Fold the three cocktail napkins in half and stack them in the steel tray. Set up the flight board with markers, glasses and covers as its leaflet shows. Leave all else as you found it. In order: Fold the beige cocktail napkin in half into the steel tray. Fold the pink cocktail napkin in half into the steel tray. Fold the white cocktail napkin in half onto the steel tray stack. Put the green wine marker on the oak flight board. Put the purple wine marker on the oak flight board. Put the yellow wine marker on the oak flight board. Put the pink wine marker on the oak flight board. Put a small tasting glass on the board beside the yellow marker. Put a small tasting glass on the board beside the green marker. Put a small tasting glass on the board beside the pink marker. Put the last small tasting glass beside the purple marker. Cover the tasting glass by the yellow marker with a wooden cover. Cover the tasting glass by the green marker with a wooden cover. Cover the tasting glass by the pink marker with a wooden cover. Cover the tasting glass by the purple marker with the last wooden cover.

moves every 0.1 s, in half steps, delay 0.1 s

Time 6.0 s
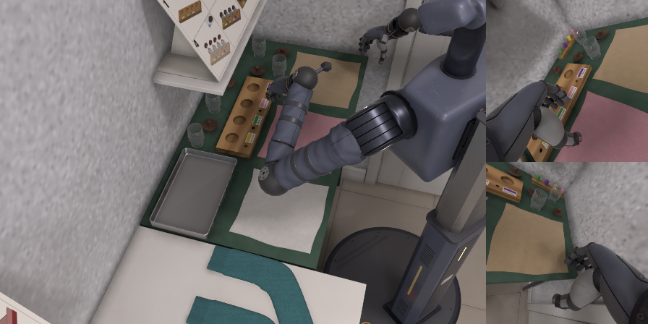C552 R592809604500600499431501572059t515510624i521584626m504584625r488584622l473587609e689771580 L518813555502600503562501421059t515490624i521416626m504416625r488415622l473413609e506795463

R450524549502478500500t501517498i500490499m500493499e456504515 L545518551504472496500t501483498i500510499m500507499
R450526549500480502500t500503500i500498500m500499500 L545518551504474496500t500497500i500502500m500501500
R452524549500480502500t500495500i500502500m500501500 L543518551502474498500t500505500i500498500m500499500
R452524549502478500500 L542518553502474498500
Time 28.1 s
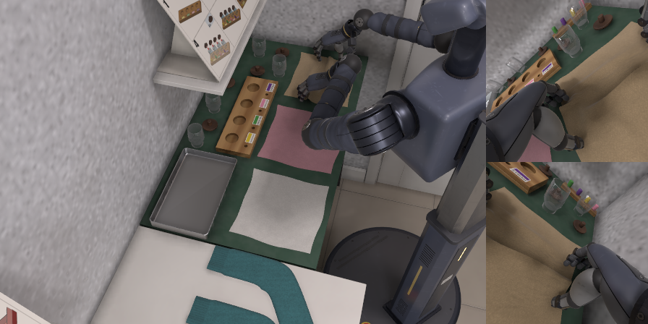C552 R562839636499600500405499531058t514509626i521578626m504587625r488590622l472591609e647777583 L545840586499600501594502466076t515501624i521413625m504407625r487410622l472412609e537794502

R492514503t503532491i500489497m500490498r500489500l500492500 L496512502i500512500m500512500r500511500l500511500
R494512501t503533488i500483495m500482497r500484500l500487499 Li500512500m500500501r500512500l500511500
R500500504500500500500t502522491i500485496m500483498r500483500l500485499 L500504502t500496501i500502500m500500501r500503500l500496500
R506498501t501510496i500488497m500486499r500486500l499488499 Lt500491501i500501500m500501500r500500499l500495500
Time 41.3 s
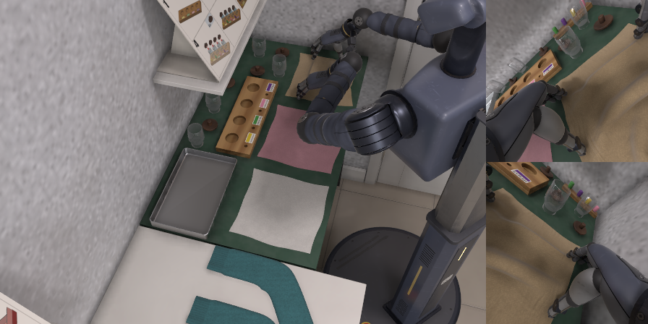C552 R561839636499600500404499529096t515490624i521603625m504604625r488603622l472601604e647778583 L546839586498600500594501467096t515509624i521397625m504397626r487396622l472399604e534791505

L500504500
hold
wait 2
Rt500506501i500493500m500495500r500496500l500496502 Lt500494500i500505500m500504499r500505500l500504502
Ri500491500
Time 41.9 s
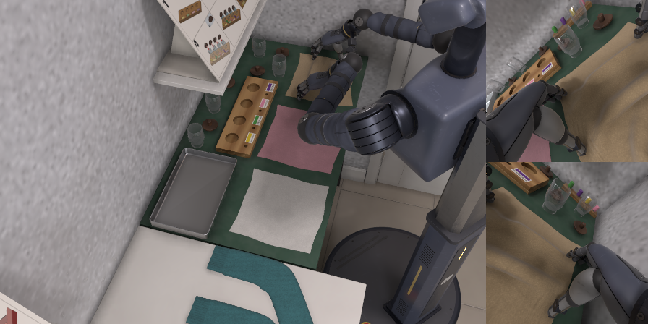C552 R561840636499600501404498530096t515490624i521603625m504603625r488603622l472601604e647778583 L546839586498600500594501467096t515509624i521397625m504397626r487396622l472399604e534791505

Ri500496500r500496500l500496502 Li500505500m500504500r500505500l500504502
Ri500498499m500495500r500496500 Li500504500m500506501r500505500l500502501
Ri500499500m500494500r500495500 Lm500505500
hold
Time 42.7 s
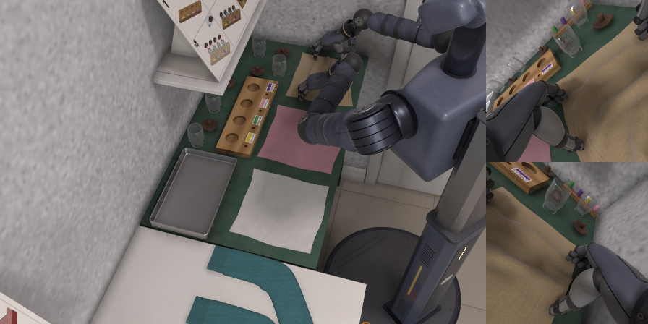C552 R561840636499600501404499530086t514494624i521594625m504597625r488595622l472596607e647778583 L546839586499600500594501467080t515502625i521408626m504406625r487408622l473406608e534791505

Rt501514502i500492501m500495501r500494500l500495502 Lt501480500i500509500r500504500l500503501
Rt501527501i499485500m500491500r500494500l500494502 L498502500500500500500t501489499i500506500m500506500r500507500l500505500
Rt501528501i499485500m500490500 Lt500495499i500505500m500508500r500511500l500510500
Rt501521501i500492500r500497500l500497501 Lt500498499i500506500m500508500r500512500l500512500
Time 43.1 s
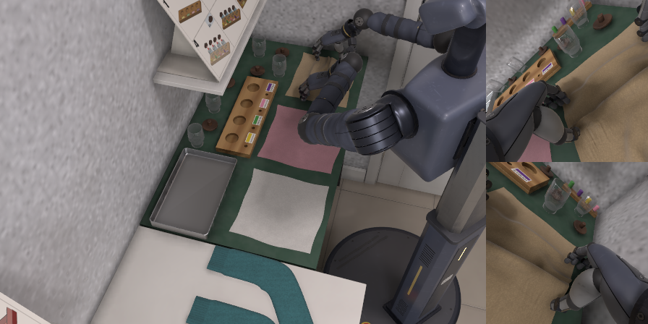C552 R561839636499600501404499530069t515503625i521584626m504591625r488589622l473590609e647778583 L546839586499600500594501467050t516483625i521420626m504415625r487415622l473414609e534791505

Rt501513499i500496500m500494500r500493500l500494500 Lm500507500r500510500l500509500
Rt501506499i500499500r500492500l500493500 Li500503500m500505500r500508500l500507500
Rt500503499i500501499r500493500l500494500 Li500502500m500504500r500506500l500505500
Ri500500499m500497500r500493500l500494500 Li500502500m500503500l500504500
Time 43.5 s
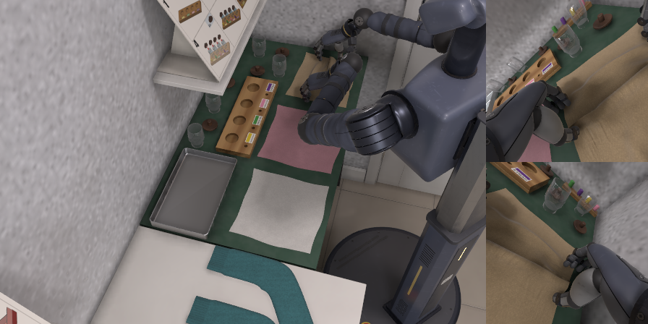C552 R561839636500600500405500530055t515511625i521578626m504584625r488582622l473583609e647778583 L546839586499600500594501467042t516481624i521425626m504424625r487428622l473425609e534791505

Rm500497500r500494500l500495500 Lm500503500r500503500l500503500
Rt501503499m500498500 Li500502500l500503500
Rt501502499 Lr500502500
Rl500499500 Lt499500500m500501500r500502500l500502500
Rm500499500r500498500l500498500 Li500502500m500501500
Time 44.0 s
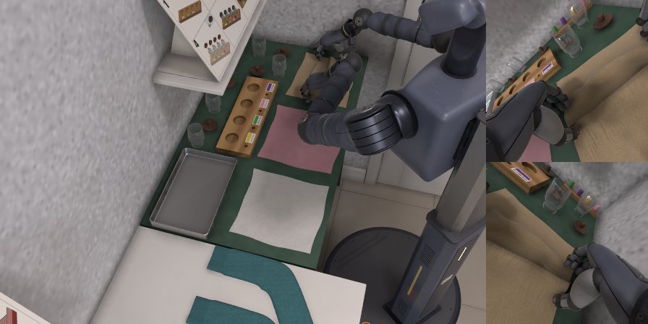C552 R561840636499600500404499530056t515509624i521578625m504581625r488576622l473578609e646778583 L546839586499600500594501467039t516481624i521427626m504427625r487432622l473430609e534791505

R498506500 L500504500
R498508500 L500508500t500499500m500501500r500501500l500501500
R500508500 L500510502
R500510500 L500512502
Rm500499500 L498512500l500501500
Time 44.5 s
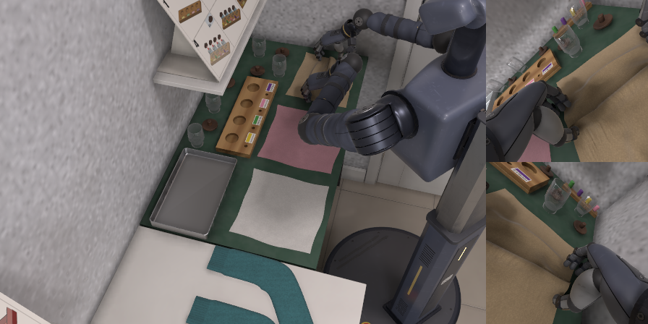C552 R561840636499600501404499530056t514508624i521578625m504581625r488574622l473576609e646778583 L546839586499600500594501467039t515482624i520428626m504428625r487434622l472431609e534791505

R498512500
R500514502 L500512500
R500514500
R500516500t501503501
hold
L498514500
hold
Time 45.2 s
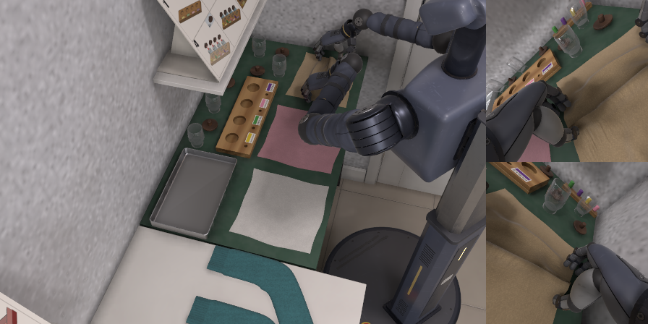C552 R561840636499600501405499530056t514508624i521578625m504580625r488574622l473576609e646778583 L546839586499600501594502467038t515481624i520427626m504428625r487434622l472432609e534792505

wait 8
L498504500
L498494500
L498484502498500500500m500501500
R502514500 L498478502r500501500
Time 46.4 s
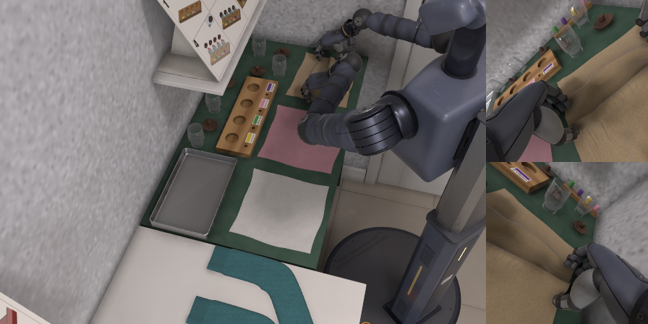C552 R561840636500600501405499530056t514507624i521578625m504580625r488574622l473576609e646778583 L546838586499600500594501467037t515481624i521429626m504429625r487434622l472432609e534792505

L500486502t500506500i500491499m500491500r500489500l501488500
Lt500514500i500483499m500483500r500481501l500477500
Lt500519500i500478500m500482501r500474500l499475498
Lm500484500l500484497
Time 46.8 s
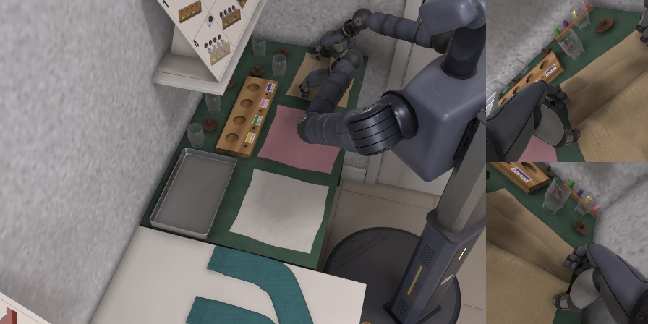C552 R561840636500600501404499530056t514507624i521578625m504580625r488574622l473576609e646778583 L546836586499600500594501467056t515489624i521417625m504418625r487421622l472415610e533791505

R500502502500500500500 Lm500491500r500489499
Lt500503500
hold
Ll500499500
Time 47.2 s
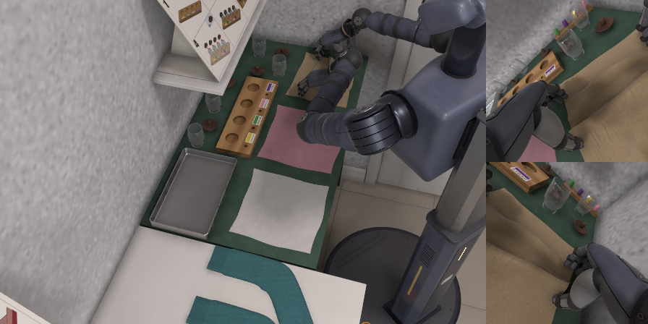C552 R561840636500600500404500530055t515509625i521578625m504579625r488574622l473576609e646777583 L546836586499600499594501467080t515500624i521406626m504406625r487406622l473405607e534791505

hold
Lt500498500i500501500m500502500r500502500l500501501
Lt500497500m500501500r500504500l500503501
L498500500t500487501i500506501m500503500
L496502500t500498500i500503500m500503500r500502500
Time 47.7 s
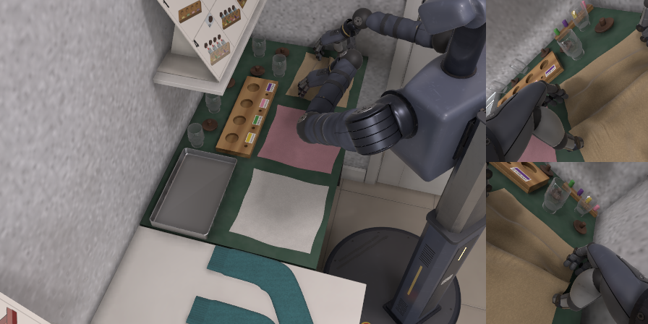C552 R561840636500600500404500530055t515509625i521578625m504580625r488574622l473576609e646778583 L546836586499600500594501467078t515499624i521406626m504407625r487407622l473407608e534791505

L496502502t500489500i500505500m500504500
L496504502500498498500t500504499i500497499m500501500
L498504502i500499500
L498506500t500506500
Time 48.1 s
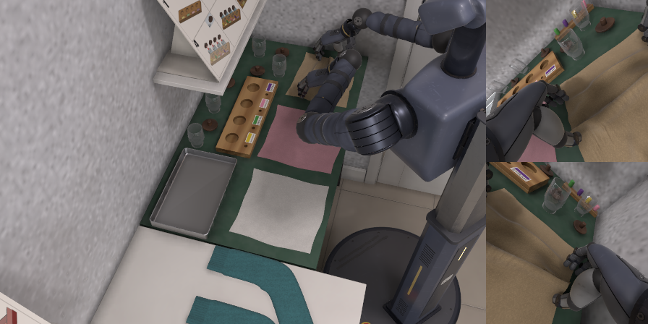C552 R561840636500600501404500530055t515509625i521578625m504580625r488574622l473576609e646778583 L545836586499600500594500467065t515491625i521411626m504410625r487409622l473411609e533791505

L500506500
L500506500
L500506500
L500506500
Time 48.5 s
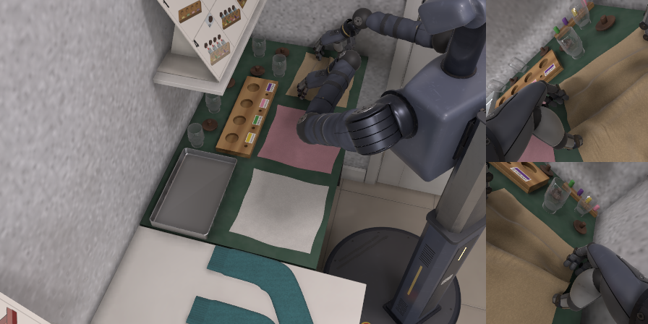C552 R561840636500600501404500530055t515509625i521578625m504580625r488574622l473576609e646778583 L545837586500600500595500467072t515497625i521409626m504410625r487409622l473411609e534791505

hold
L500504502
hold
L500502500
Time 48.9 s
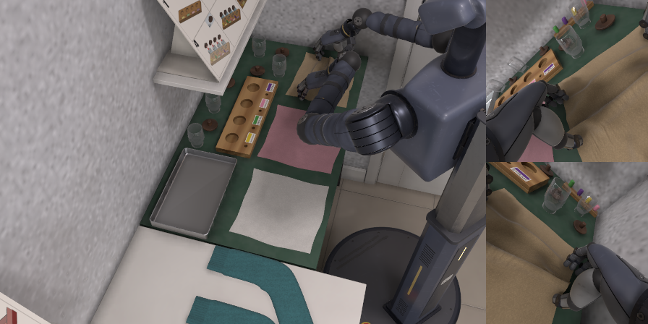C552 R561840636500600501404500530055t515509625i521578625m504580625r488574622l473576609e646778583 L545838586500600500595500467072t515497625i521409626m504410625r487409622l473411609e534791505

hold
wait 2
L500502500
L500506500
L498510500
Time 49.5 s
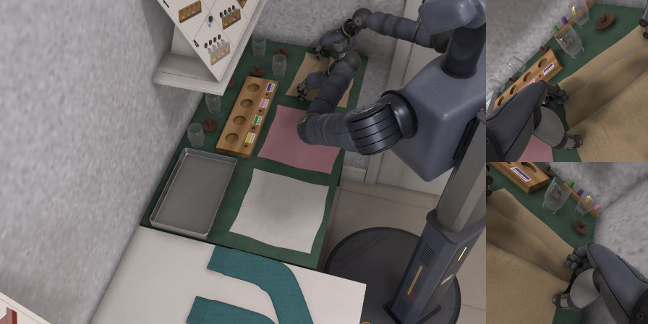C552 R561840636500600500404500530055t515509625i521578625m504580625r488574622l473576609e646778583 L545839586500600500595500467072t515497625i521409626m504410625r487409622l473411609e534792505

L500510502
L500510502
L500512500
hold
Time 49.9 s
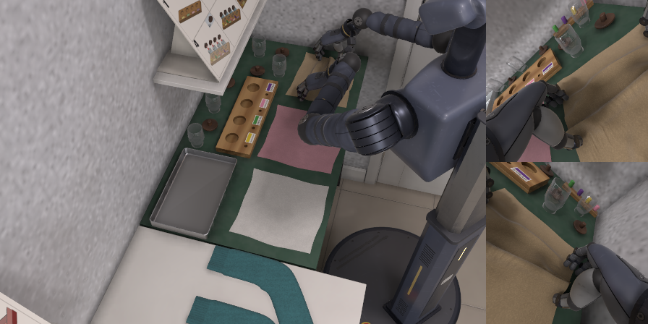C552 R561840636500600501404500530054t515510625i521578625m504580625r488574622l473576609e646778583 L545840586499600500595501468072t514497625i520409626m504410625r487409622l473411609e534792505

hold
Li501501499
hold
Lm501499501
Li500499500
hold
Lt501500500
hold
Lm501498501
Lt502499500
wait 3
R498504502 Lm501498501
R498508502 L500510500
R498512502
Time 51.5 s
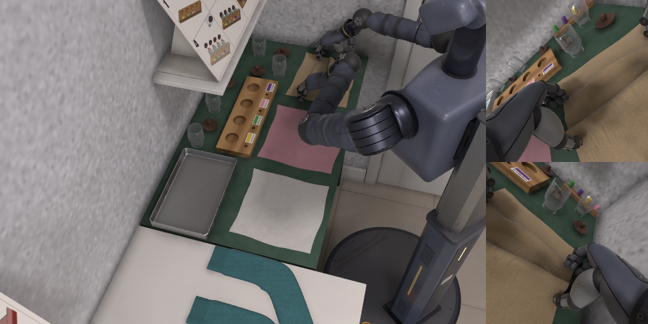C552 R561840636500600501404500530054t514509625i521578625m504580625r488574622l473576609e646778583 L545840586499600500595501468072t515497624i521409625m504410625r487409622l473411609e534792505

R498516502 L500512500m501498501
hold
hold
hold
L500514502
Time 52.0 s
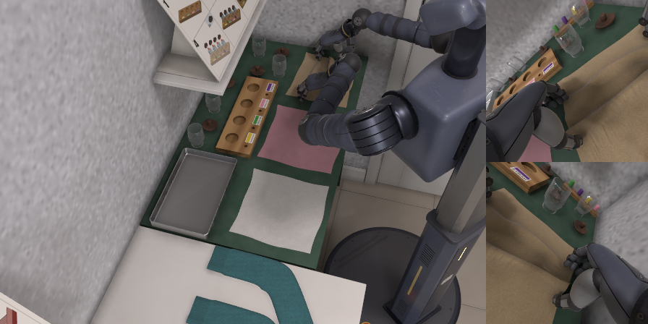C552 R560840636500600501405500530055t514508624i521578625m504579625r488574622l473576609e645777583 L545840586499600500595501468072t515496624i521409625m504409625r487409622l473411609e534792505

hold
Lt501500500
hold
Lm500498501
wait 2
Rt501507500i500497501m500500501 Lt500494500i500506500m500504500r500505500l499504500
Rt501519498i500491499m500497500 Lm500505500l499504500
Rt503532494i500485498m500493499 Li500506500r500505500l499502500
Rt503539491i500480496m500490498r499498500l500498500 Lt500494500i500506500m500501500r500505500l499498499
Rt503536490i500484496m500488498r499496500l500495500 Lt500499500i500506500r500505500l499497498
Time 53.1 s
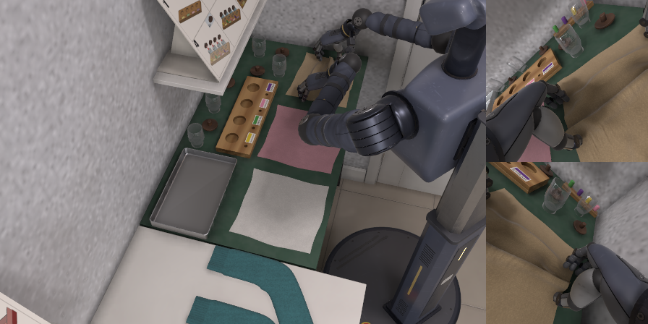C552 R561840636500600501405500530043t515515624i521571624m504577625r488574622l473576609e645778583 L545840586499600500595501467069t515496624i521415625m504409625r487414622l473417611e534792505

Rt502521493i500488497m500487499r500492500l500492500 Li500505500r500505500l499497498
R504514500t501510497i500491498m500487499r500491500l500490500 L498514500i500505500r500505500l499492498
Rt501509497i500490498m501488499r500492500l500492500 Lm501499501r500505500
R508516499t501511495i499488496m501489498r500493500l500493500 L500512498i500505501r500505500
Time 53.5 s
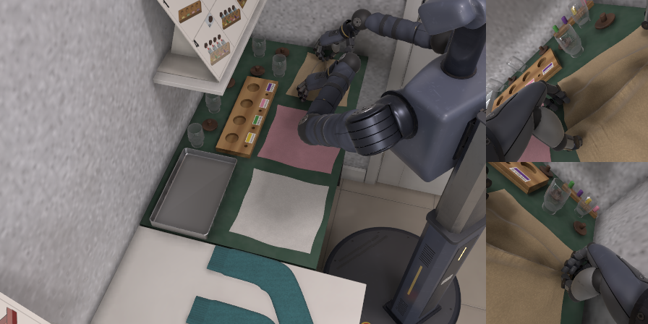C552 R559840636499600501404498529002t517546618i521559622m504567623r487567622l472568609e645778583 L545840586499600500595501468068t514497624i521419625m503411625r487420622l473417611e534792505

R506518501t501512494i499486495m501490498r500494500l500495500 Li500505500r500505500
Rt501513494i499485495m500494499r500495500l500495500 Lr500505500
Rt502514494i500484495m500494499r500496500 Lm500499500r500505500
Rm500494499r500497500l500497500 L500514500t501487500m500503500r500494500
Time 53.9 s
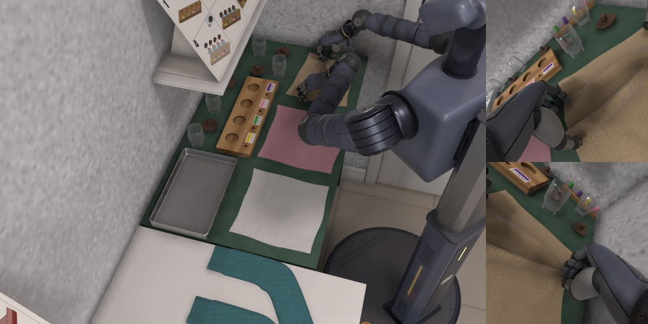C552 R560840636498600501404498530000t517546618i521559623m505559623r487559622l472561609e645778583 L545840586499600501595501468066t515497624i521420626m504411625r487426622l472410609e534792504

Rt502516493i499483494m500493498r500497500l500497500 Lt501473498i499511498m500507499r500493500l500501500
Rt501517492i498482494m500493498r500497500l500497500 Lt503460494i499518497m500511499
Ri498481493r500497500l500497500 Lt503461492i499519496m500513499r500500499l500502501
Rt504515493i499480493m500496499r500497500l500497500 L494512501t504466491i500515497m500513499r500507500l500503501
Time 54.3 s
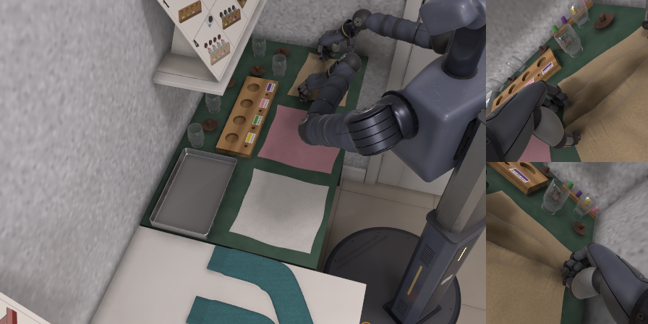C552 R560840636498600501405497530000t515549618i521558625m504553622r487555622l472557609e645778583 L546840586500600500594500467046t514484624i520430624m504416624r487421622l472411609e535792505

R508520499i499480493m500495499r500497500l500497500 L498510500500500500500t502482493i500513497m500514499r500511500
Rt503515492i497481492 L502512498t501491497i500510498m500514499r500511500l501501500
Rt503514493i495482493m501494498r500497500l501497500 Lt501492497i500511497m500513499r500509500
R510516497m501494498r500497500 Lt501490497i500512497m500512499r500506500
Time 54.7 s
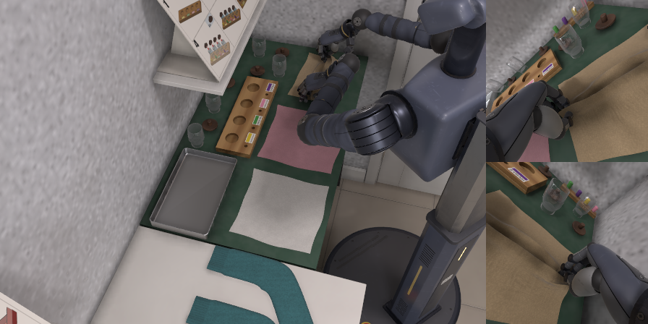C552 R559840637498600501405498530000t516556616i523549623m504551623r487551622l472553609e645778583 L544840586498600501595502468006t517455617i520441623m504425623r487431621l472414610e534792504

Rt505510495i500486494 L506512499t501489496i500514496m500509499r500505500
R498504500498500500500t504511494r500498500l500498500 L500502504500500500500t501488495i499516495m500506499r500505500l500501500
R498504500500500500500i497486493m500493497 Lt501487494i499517495m500505500r500505500
Rt505511494i499485493 Lt501486493i499517494m500505499r500504500
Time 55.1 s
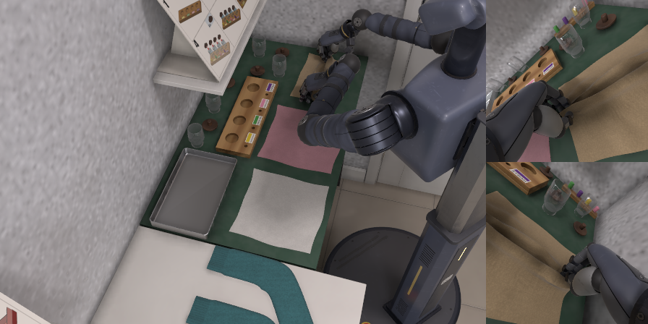C552 R560840636498600501405498530000t513556616i520549624m504551624r487548622l473551609e645778583 L544840586498600502595502468000t518454618i521441624m504437622r488438621l473413610e534792504

Lt501484493i499518494r500503500
Lt501483492i499519493m500504499r500503500
R498504500t505512494r500499500l500499500 Lm501504499
Lt502482491i500520492m501504499r500503500
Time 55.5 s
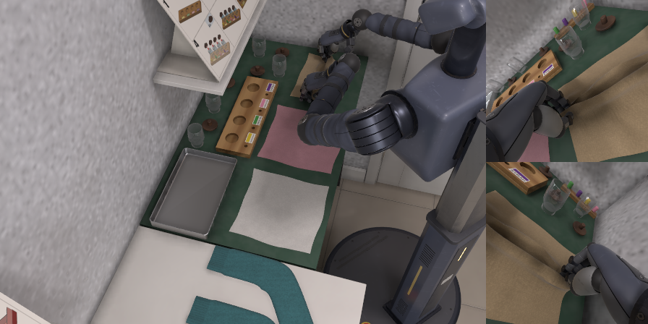C552 R559840637498600501405498530000t514556616i522547623m503550624r487548622l473550609e645778583 L544840587498600502595502468000t517455619i520442625m504441622r488442621l473414610e534792504

Ri497487494 Li499521492m500504499
Rt504512493i497486494m501493497 Lt501482491m500504499r500502500
Rt505513493 Lt501482491
Li501522491m500503499r500502500
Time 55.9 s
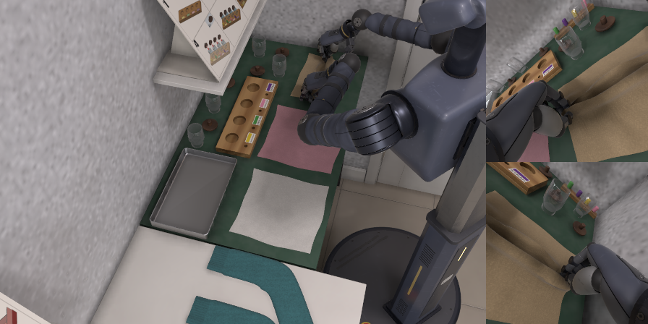C552 R559840636498600501405498530000t514556617i522547624m503550624r487547622l472549609e645778583 L544839587498600502595502467000t515453619i518442626m504443622r488445622l473414610e534792504

Rt505514492i498485492m502492496 Lt504481491
Ri498484492 Lm500504499
Lt503482491i493519492r500501500
R502504500 L500506500m501505499r500501500
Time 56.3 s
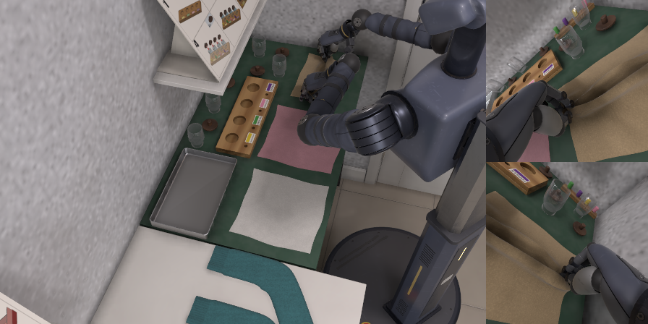C552 R559840636498600501405498530000t514556617i521547624m504550624r487547622l472549609e645778583 L544840587498600502595502468000t516452619i528447625m504443623r488447622l473414610e534792504

Lt504482491m501506498
Lt504482490i492517492r500502500
Lt504481490i492518492m500507497
hold
R500500500
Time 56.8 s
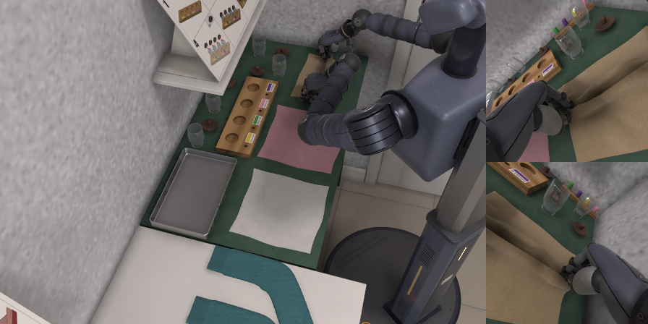C552 R559840636498600501405498530000t514556617i521548624m504550625r487547622l472549609e645778583 L544839587499600502595502467000t514451619i527447626m504443624r488449622l473414610e534792504

R500494500 Li493519491
R500484502 Lm501507497
R500478502498500500500
R500480500 Li496521491r500501500
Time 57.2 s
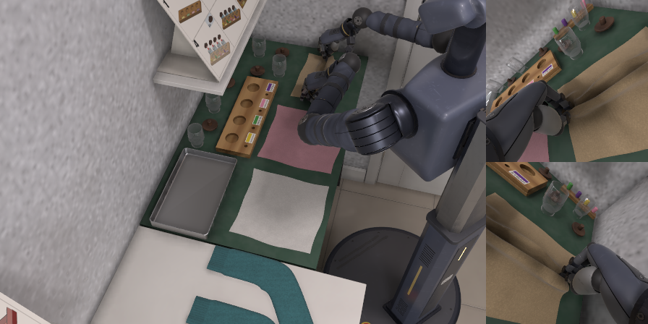C552 R560838637498600501405498530000t514556617i521548624m504550625r487547622l472549609e646778583 L545839587499600502594502467000t511451619i522446626m503442624r488449622l473414610e534792504

R500486500
Lt507480490
Li496521490m501509496
Lt507479489
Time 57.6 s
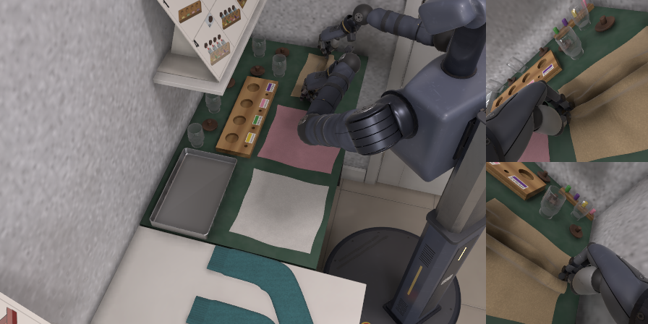C552 R560835636498600500405498530000t514556617i521548624m504550625r487547622l472549609e647777584 L544839587499600502595502467000t512452620i524447626m503442625r488450622l473414610e534792504

hold
Li497522490r500501500
hold
R496500498
hold
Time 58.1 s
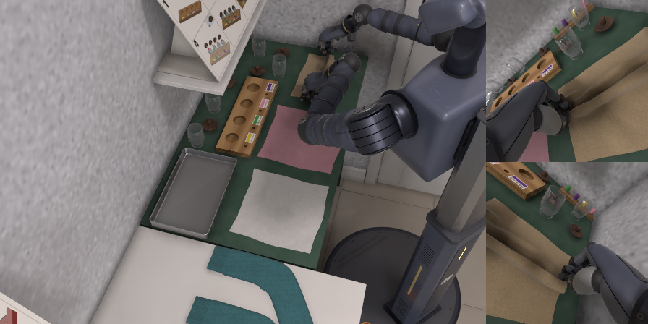C552 R560835637498600500405498530000t514556617i521548624m504550625r487547622l472549609e647777584 L545839587499600502594502467000t511451620i522446626m503442625r488451622l473414610e534792504

R496500500
hold
hold
hold
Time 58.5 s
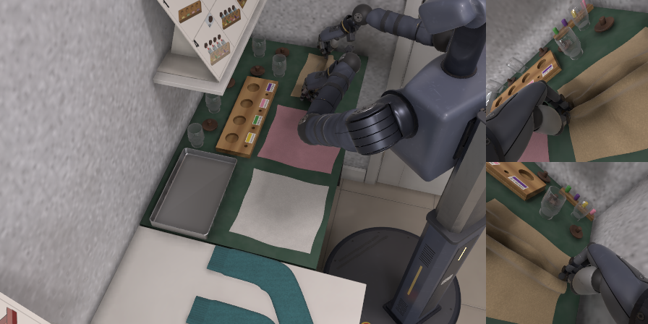C552 R559835636498600500405498530000t514556617i521548624m504550625r487547622l472549609e646777584 L545839587499600502594502467000t511451620i522446626m503442625r488451622l473414610e534792504

hold
hold
R502502500t504511494i498486494m501494497r500502500l499502500
R504502498t502493501i500502499m500507500r500507500l498509501
R506500499t500472506i502522503m499520501r499523501l497523501
